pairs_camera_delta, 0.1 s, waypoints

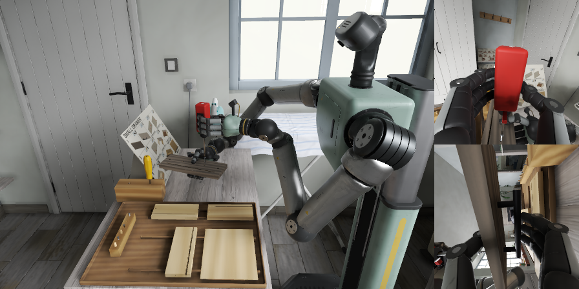R -92 98 1202, -38 40 -84, 2 91 42, 47, tips 0 -34 145, 23 31 146, 0 31 146, -23 31 146. L -46 -87 1082, -91 -16 38, 41 -41 82, 35, tips 0 28 145, 23 -24 146, 0 -25 146, -23 -25 146. Base. Camera 725, -2 -91 -42

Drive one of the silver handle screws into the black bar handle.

R: position x=+0 y=+0 z=-1 rotation rx=+0.0 ry=-0.3 rz=+0.1 grip=-15 thumb thumb_x=+0 thumb_y=+36 thumb_z=-14 index index_x=+0 index_y=-21 index_z=-6 middle middle_x=+0 middle_y=-21 middle_z=-6 ring ring_x=+0 ring_y=-22 ring_z=-7 | L: position x=-3 y=+1 z=+0 rotation rx=+0.0 ry=-0.4 rz=-0.1 grip=-14 thumb thumb_x=+0 thumb_y=-35 thumb_z=-14 index index_x=+0 index_y=+20 index_z=-7 middle middle_x=+0 middle_y=+21 middle_z=-8 ring ring_x=+0 ring_y=+19 ring_z=-6
